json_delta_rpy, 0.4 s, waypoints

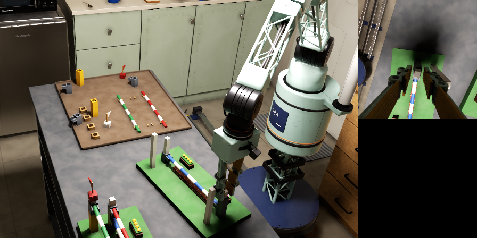R 748 514 139, 0 0 -100, 98 21 0, 33. Base. Camera 1380 1344 1122, -38 -72 -58, -91 41 9

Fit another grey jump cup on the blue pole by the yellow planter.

{"arm": {"position": {"x": 4.7, "y": -15.4, "z": 57.1}, "rotation": {"roll": -0.1, "pitch": 0.1, "yaw": 0.0}, "grip": 0.21}, "base": {"forward": 0.0, "left": 0.2, "turn_left": 0.0}}
